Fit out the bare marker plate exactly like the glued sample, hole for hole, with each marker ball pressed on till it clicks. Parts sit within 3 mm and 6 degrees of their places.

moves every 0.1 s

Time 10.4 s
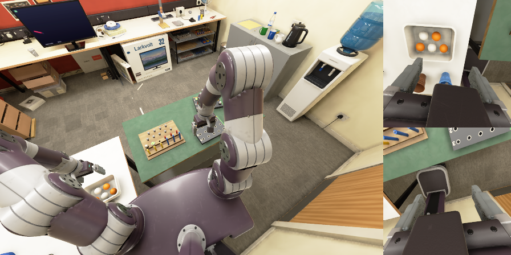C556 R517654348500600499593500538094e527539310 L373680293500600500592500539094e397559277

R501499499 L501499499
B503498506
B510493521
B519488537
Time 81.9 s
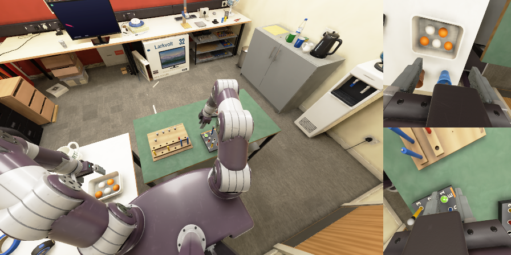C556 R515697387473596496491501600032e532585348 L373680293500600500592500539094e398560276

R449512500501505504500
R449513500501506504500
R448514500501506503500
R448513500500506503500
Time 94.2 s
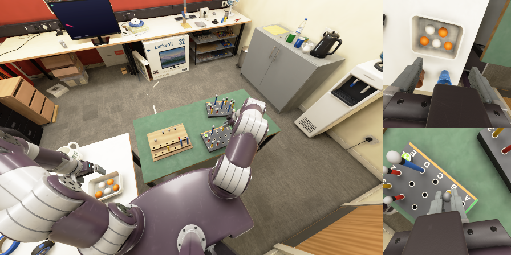C556 R564709396460590515533499595017e567606345 L373680293500600500592500539094e398560276

hold
R500500499500500500515
hold
hold
hold
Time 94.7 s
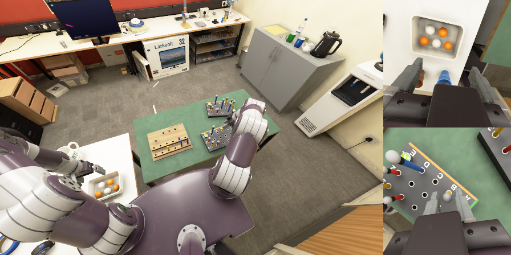C556 R564709396460590515533499595032e566607345 L373680293500600500592500539094e398560276

hold
hold
R500492499
R499485500
R492480501
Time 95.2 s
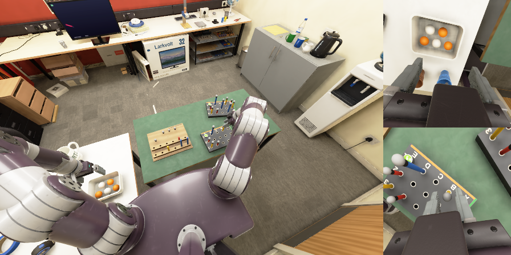C556 R563705396460590515533499594032e566604344 L373680293500600500592500539094e398560276

R481479503
R466486507
R453496510499500500500
R448503512
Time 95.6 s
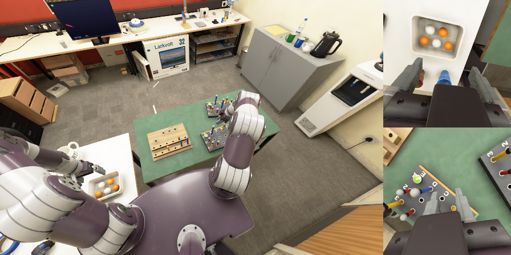C556 R547701400461591514533499594032e558598347 L373680293500600500592500539094e398560276

R448507512
R448508510
R448509509
R448509508
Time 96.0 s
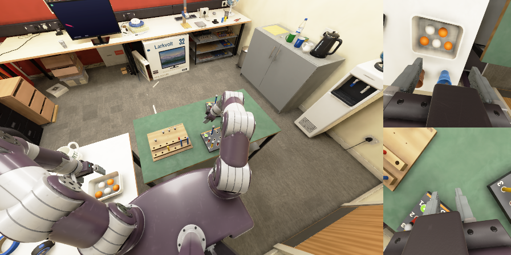C556 R524705405461591514533500595032e544601350 L373680293500600500592500539094e398560276

R447509505
R447509503
R447510500
R447509497
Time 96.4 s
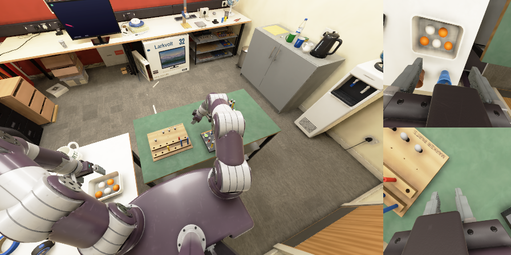C556 R501710405461591514533500595032e530605352 L373680293500600500592500539094e399560276

R447509495500500501500
R447509493
R448510491
R448510490
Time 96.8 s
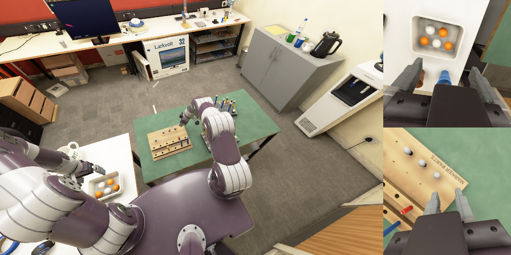C556 R477714402461591513533500595032e516610350 L373680293500600500592500539094e399560276

R449510489
R452510489500500500500
R457511490
R468511492
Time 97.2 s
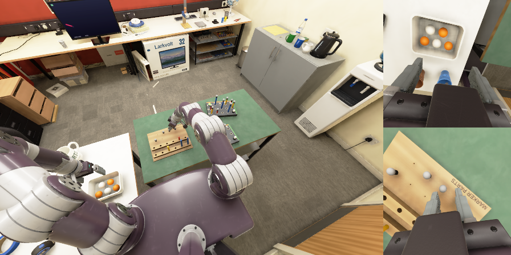C556 R457719398461591513533501595032e503616348 L374680293500600500592500539094e399560276

R480509495
R491505498
R498501500
hold
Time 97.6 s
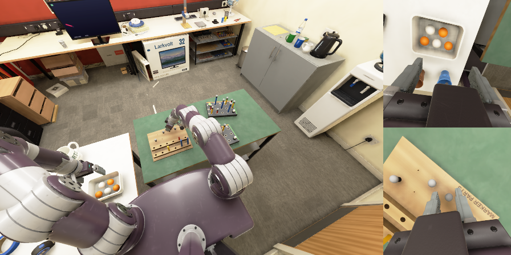C556 R453721397461591513533501595032e499620346 L374680293500600500592500539094e399560276

R501499499
hold
hold
R502499499
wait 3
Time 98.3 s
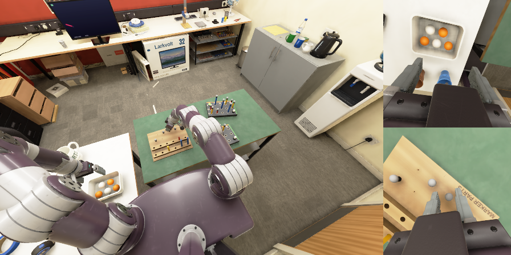C556 R453722397461591513533501595032e499620346 L374680293500600500592500539094e399560276

R502509500
R502519500
R502519499
R501512499
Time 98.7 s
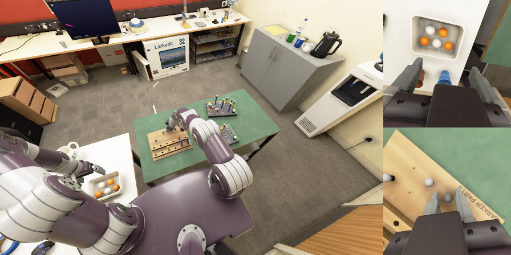C556 R454728397461591513532501595032e500627346 L374680293500600500592500539094e399560276

R501505499
R501501499
hold
hold
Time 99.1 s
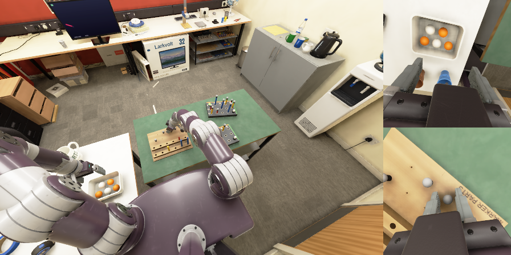C556 R453729397461591513533501595032e500629346 L374680293500600500592500539094e399560276

R501499500500500500468
hold
hold
hold
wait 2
